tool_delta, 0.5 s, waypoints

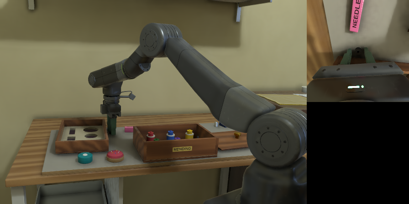R -162 394 1166, 0 100 0, 41 0 -91, 39. Base. Camera 421, 1 22 98, 100 -4 0

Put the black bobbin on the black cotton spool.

R499501501500500500475 B500500500
